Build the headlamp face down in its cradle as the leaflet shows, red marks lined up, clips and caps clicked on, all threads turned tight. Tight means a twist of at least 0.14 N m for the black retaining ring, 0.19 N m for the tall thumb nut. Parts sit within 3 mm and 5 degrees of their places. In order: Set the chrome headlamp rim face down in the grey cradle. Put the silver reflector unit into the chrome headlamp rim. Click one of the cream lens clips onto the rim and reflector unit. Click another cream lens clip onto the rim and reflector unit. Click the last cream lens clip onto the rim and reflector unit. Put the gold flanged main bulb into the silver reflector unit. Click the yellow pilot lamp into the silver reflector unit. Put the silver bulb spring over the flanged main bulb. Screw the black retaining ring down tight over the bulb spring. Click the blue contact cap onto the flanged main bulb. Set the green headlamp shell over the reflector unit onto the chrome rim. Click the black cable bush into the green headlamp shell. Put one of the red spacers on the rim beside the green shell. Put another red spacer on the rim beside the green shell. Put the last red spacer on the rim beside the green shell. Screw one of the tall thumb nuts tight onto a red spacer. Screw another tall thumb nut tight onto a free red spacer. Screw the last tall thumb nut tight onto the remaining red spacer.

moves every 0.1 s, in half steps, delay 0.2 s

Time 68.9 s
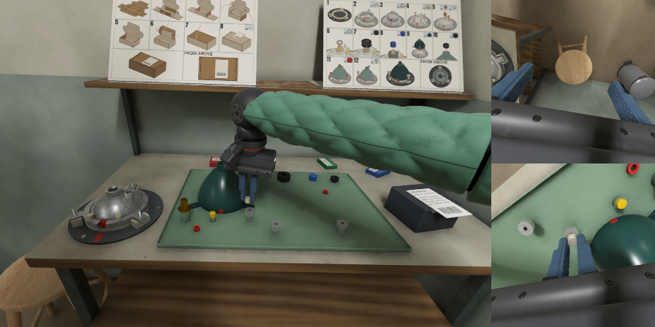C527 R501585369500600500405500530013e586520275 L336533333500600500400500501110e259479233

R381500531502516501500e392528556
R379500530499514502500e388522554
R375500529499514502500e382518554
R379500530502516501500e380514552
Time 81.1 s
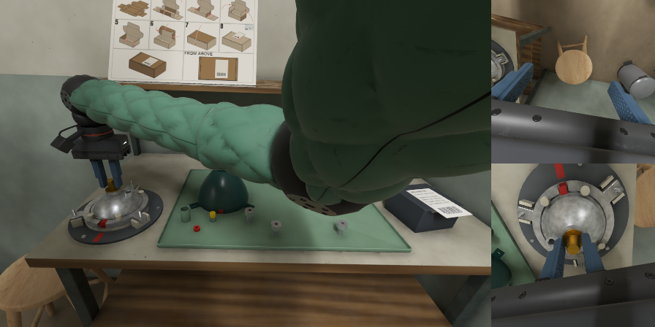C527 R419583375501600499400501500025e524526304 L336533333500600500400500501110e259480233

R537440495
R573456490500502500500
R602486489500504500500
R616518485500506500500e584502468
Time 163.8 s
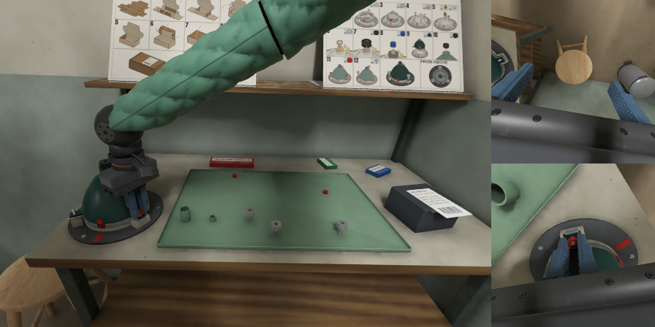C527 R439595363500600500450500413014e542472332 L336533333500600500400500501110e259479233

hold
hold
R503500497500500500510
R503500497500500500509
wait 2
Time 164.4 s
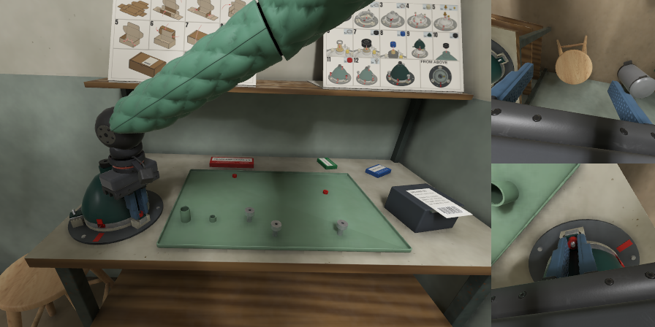C527 R439596363500600500450500413014e541472332 L336533333500600500400500501110e259479233

hold
hold
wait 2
R501482498
R506464500
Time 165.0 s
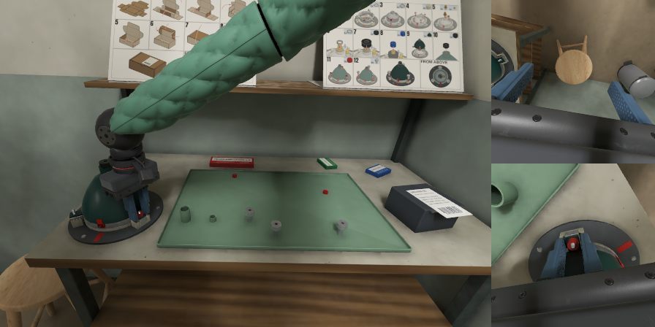C527 R439596363500600500450500413023e541472332 L336533333500600500400500501110e259479233

R531446508500506500500
R562442516500514500500e546466494
R594462528500522500500e562474484
R615488535500526500505e569488476
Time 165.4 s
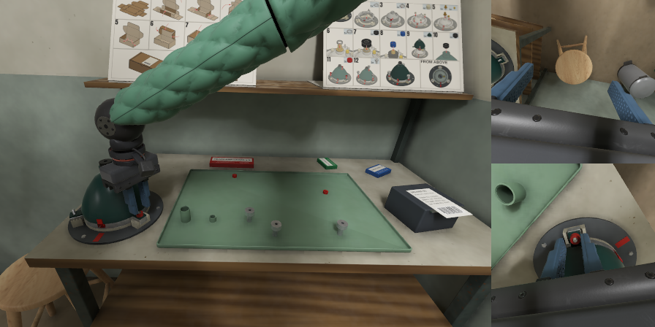C527 R441590364500600500449500414023e545468332 L336533333500600500400500501110e259479233

R627506537498528499500e571504468
R626506538500530500500e567502467
R624504538500530500500e560498469
R625504536500528500500e557500468
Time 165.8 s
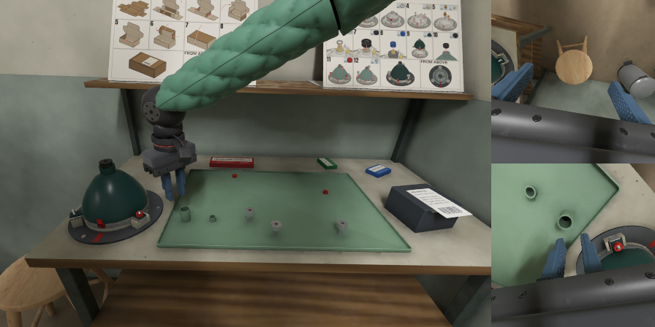C527 R463586371500600500435500424027e561464327 L336533333500600500400500501110e259480233

R621504535500528500500e550502470
R623504535500528500500e545504470
R627506537500528500500e543506470
R624506538500528500500e536506472
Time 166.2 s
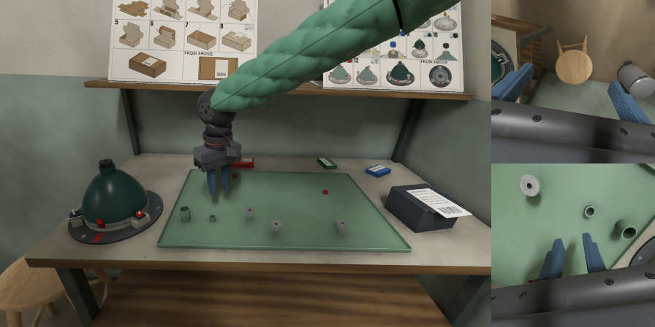C527 R489587380500600499420500440028e576462319 L336533333500600500400500501110e259479233

R622506537501530498500
R627504537501530498500
R625504536502528501500e524512478
R624504538502528501500e516510484
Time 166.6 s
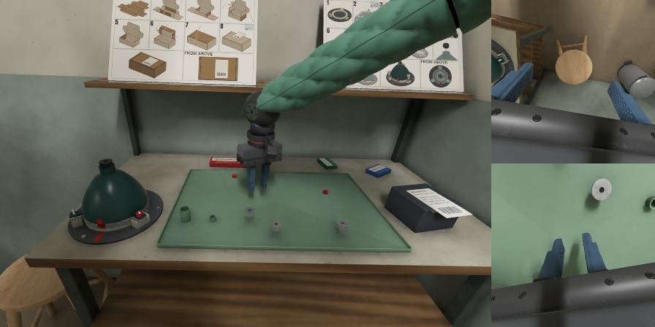C527 R515589389500600499409500458028e587462312 L336533333500600500400500501110e259479233

R626504538501530498500e511514485
R627504537501530498500e506518489
R623506535500528500500e501520492
R617506534502526501500e494524498
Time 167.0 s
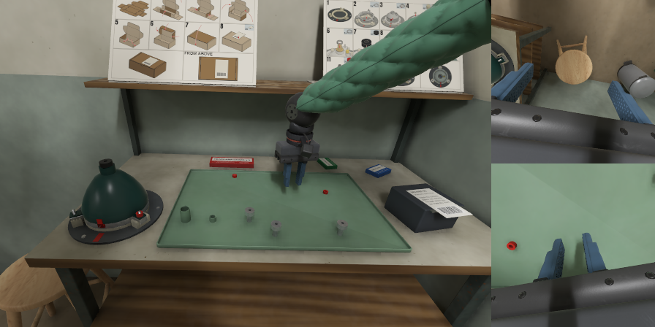C527 R541590397500600499402500478028e593463306 L336533333500600500400500501110e259479233

R587516524502520501500e483530507
R556524514501514498500
R523518505
hold
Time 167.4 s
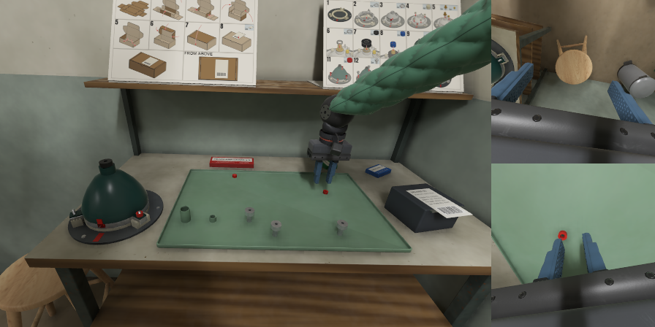C527 R564593404500600500400500497028e595466304 L336533333500600500400500501110e259479233

hold
hold
hold
hold
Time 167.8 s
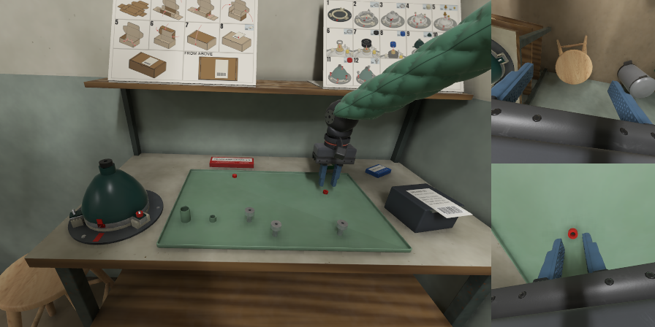C527 R567596405500600499400500499028e594467304 L336533333500600500400500501110e259479233

R501498498
R499500497
hold
hold
R501496498
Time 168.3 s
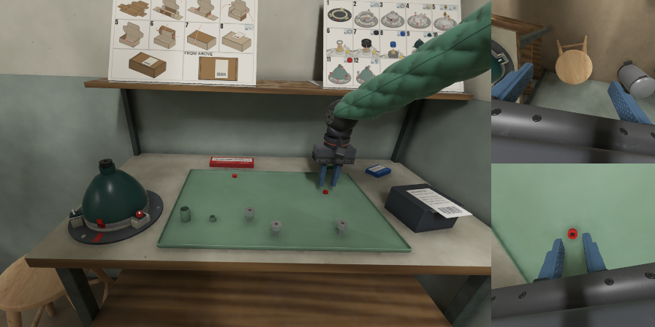C527 R567596405501600500400500499028e594468304 L336533333500600500400500501110e259479233

hold
R501504498
R503516497501502503500
R503526497
R504530495
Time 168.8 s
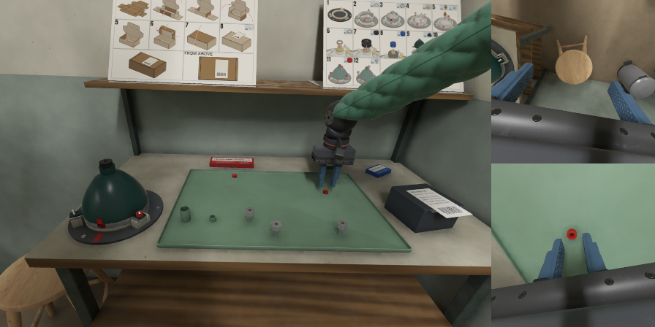C527 R567597406500600500400500499028e593468304 L336533333500600500400500501110e259479233

R501522496
hold
R501500498
R501498496500500500472
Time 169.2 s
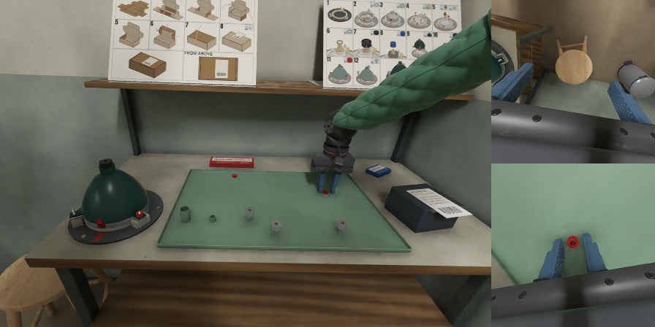C527 R567602405499600500400499500028e592472304 L336533333500600500400500501110e259479233

hold
hold
hold
hold
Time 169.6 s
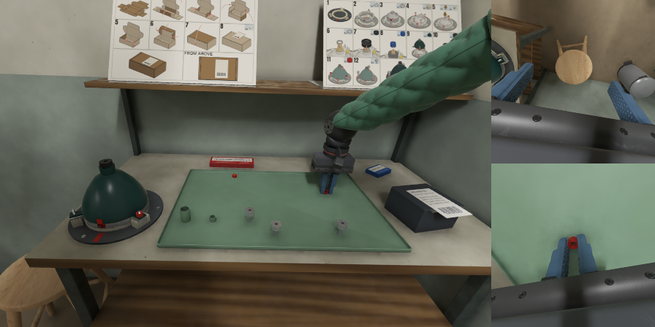C527 R567602405499600500400499500014e591472304 L336533333500600500400500501110e259479233

hold
R484482497501500498500
R461468496
R426466495501502498500e480486523
R397478494500504500500e464492533
R380484495500506500500e454500540
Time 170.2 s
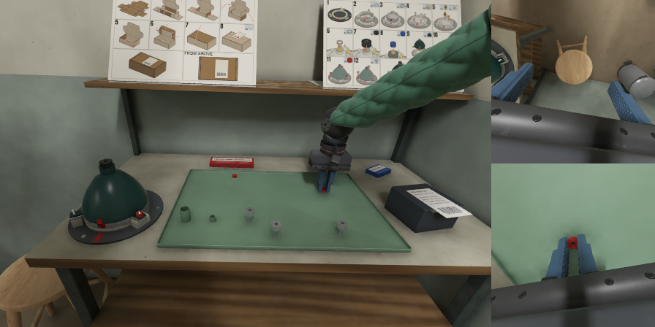C527 R564600405500600500400500500014e592470305 L336533333500600500400500501110e259479233

R378486492500506500500e452504537
R377486492500506500500e447506540
R382484494499506502500e446506537
R378484492499506502500e438508541
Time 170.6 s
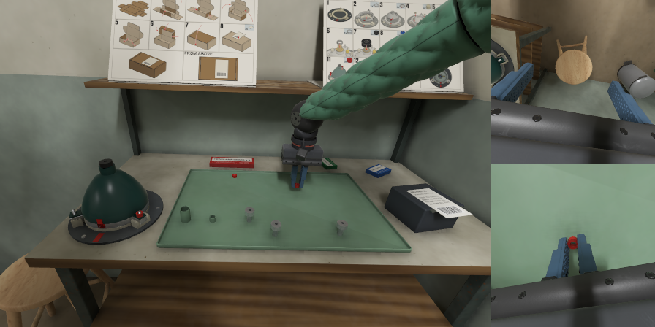C527 R540596404501600500400501504014e587467310 L336533333500600500400500501110e259479233

R383484492500506500500e437508541
R377484492500506500500e430510543
R380486493500506500500e429514538
R377486492499506502500e425514539
